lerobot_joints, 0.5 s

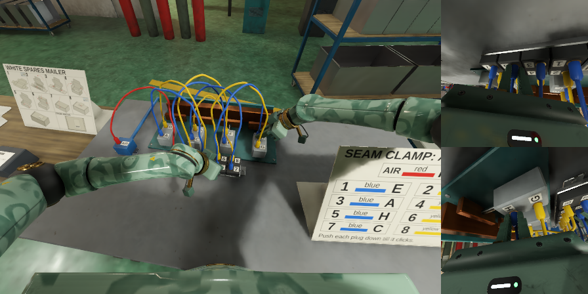R joints 88 37 -113 75 129 -37 -37, 580 -157 77, 25 53 -81, -91 41 -1, 14. L joints 57 30 -85 111 49 -74 69, 447 18 59, 47 -36 -81, 62 79 1, 14. Torso joints 391. Base. Head 0 52. Camera 123 0 572, 62 0 -78, 0 -100 0
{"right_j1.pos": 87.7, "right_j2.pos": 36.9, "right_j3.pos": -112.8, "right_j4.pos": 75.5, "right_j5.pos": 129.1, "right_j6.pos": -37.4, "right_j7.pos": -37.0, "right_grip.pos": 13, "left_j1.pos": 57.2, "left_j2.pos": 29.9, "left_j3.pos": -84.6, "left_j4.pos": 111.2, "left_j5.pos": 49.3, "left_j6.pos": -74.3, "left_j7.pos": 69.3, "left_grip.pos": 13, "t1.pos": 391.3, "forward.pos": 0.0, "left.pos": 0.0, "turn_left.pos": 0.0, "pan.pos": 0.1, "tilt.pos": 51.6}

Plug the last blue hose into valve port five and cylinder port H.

{"right_j1.pos": 87.7, "right_j2.pos": 36.8, "right_j3.pos": -112.9, "right_j4.pos": 75.4, "right_j5.pos": 129.1, "right_j6.pos": -37.5, "right_j7.pos": -36.8, "right_grip.pos": 24, "left_j1.pos": 57.1, "left_j2.pos": 29.9, "left_j3.pos": -84.7, "left_j4.pos": 111.0, "left_j5.pos": 49.1, "left_j6.pos": -74.1, "left_j7.pos": 69.2, "left_grip.pos": 26, "t1.pos": 391.4, "forward.pos": 0.0, "left.pos": 0.0, "turn_left.pos": 0.0, "pan.pos": 0.0, "tilt.pos": 51.6}
